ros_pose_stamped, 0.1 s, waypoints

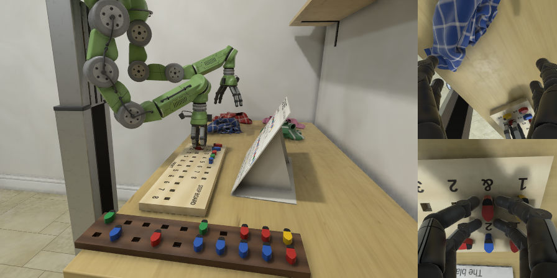R 375 -26 51, 0 0 -100, 17 99 0, 18, tips 19 -17 146, 18 18 146, -18 16 146, -18 -16 146. L 520 312 188, 0 0 -100, 73 -68 0, 126, tips 18 74 147, 18 -74 147, -18 -74 147, -18 74 147. Base. Camera 406 -1120 379, 1 96 -27, 100 0 1
right_pose: {position: {x: 0.3747, y: -0.0263, z: 0.0506}, orientation: {x: 0.083, y: 0.997, z: -0.001, w: 0.001}}
right_gripper: {position: 0.0183}
right_thumb: {thumb_x: 0.0186, thumb_y: -0.0166, thumb_z: 0.1465}
right_index: {index_x: 0.0184, index_y: 0.0176, index_z: 0.1463}
right_middle: {middle_x: -0.0184, middle_y: 0.0156, middle_z: 0.1463}
right_ring: {ring_x: -0.0184, ring_y: -0.0162, ring_z: 0.1464}
left_pose: {position: {x: 0.5198, y: 0.3123, z: 0.1883}, orientation: {x: 0.917, y: 0.398, z: 0.000, w: 0.002}}
left_gripper: {position: 0.1261}
left_thumb: {thumb_x: 0.0184, thumb_y: 0.0740, thumb_z: 0.1466}
left_index: {index_x: 0.0184, index_y: -0.0741, index_z: 0.1465}
left_middle: {middle_x: -0.0184, middle_y: -0.0741, middle_z: 0.1465}
left_ring: {ring_x: -0.0184, ring_y: 0.0741, ring_z: 0.1465}
base: {forward: 0.0000, left: 0.0000, turn_left: 0.000}

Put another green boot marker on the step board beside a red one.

right_pose: {position: {x: 0.3779, y: -0.0412, z: 0.0671}, orientation: {x: 0.084, y: 0.996, z: -0.003, w: 0.000}}
right_gripper: {position: 0.0191}
right_thumb: {thumb_x: 0.0186, thumb_y: -0.0169, thumb_z: 0.1464}
right_index: {index_x: 0.0184, index_y: 0.0176, index_z: 0.1464}
right_middle: {middle_x: -0.0184, middle_y: 0.0160, middle_z: 0.1463}
right_ring: {ring_x: -0.0184, ring_y: -0.0171, ring_z: 0.1463}
left_pose: {position: {x: 0.5198, y: 0.3114, z: 0.1887}, orientation: {x: 0.919, y: 0.395, z: -0.002, w: -0.001}}
base: {forward: -0.0005, left: 0.0002, turn_left: 0.000}
